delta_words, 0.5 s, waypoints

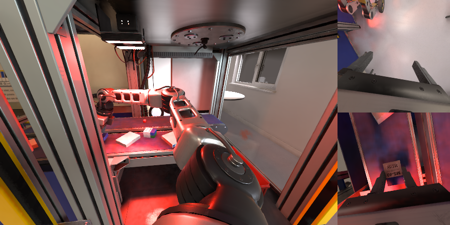R -336 301 472, -34 94 -3, -9 0 100, 43. L -406 133 -435, 0 100 0, -34 0 -94, 110. Base. Head -70 21. Camera 1241, 0 36 93, 100 0 0

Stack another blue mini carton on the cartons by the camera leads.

R right 190 up 44 away 46 cw 13 close 8 L right 0 B500500500 E500500
